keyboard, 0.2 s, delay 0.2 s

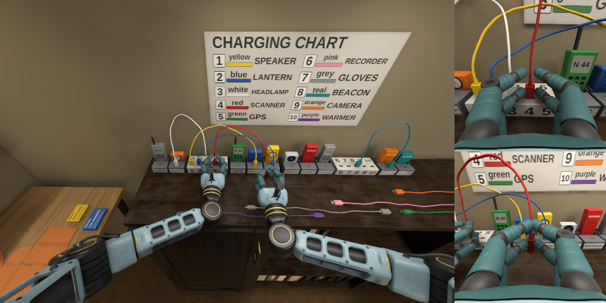R 134 467 399, 0 0 100, 100 0 0, 0, tips 18 -2 130, 19 7 131, -19 12 130, -19 -10 130. L -50 506 490, 1 -2 100, 100 -1 -1, 9, tips 19 13 131, 19 -12 131, -19 -15 131, -19 15 131. Base. Head 0 43. Camera 576, 0 68 73, 100 0 0

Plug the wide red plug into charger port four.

R> a1 L> a1 s11 z4 ring 0 -1 0
